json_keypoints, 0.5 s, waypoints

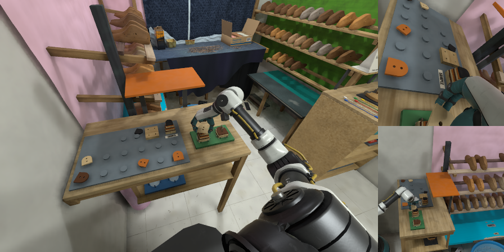R 467 -372 106, 0 0 -100, 70 71 0, 48, tips 15 14 124, 23 77 125, 6 77 125, -10 43 56, -22 42 51. Base. Head -31 44. Camera 62 -49 624, 62 -38 -69, -52 -85 0
{"arm": {"points": [466.5, -372.6, 226.0, 442.7, -396.3, 106.0, 490.3, -348.4, 106.1], "thumb": [15.2, 14.1, 124.5], "index": [23.3, 76.8, 125.4], "middle": [6.0, 76.5, 125.3], "ring": [-10.4, 43.1, 56.0], "little": [-22.3, 42.2, 50.9]}, "base": [0.0, 0.0, 0.000], "head": [-0.549, 0.760]}

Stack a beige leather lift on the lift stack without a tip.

{"arm": {"points": [450.8, -495.6, 225.5, 443.2, -521.2, 105.6, 458.1, -470.4, 105.5], "thumb": [14.8, 26.9, 122.9], "index": [22.9, 71.3, 124.7], "middle": [6.2, 70.3, 124.0], "ring": [-10.8, 42.6, 55.6], "little": [-21.9, 42.3, 50.9]}}
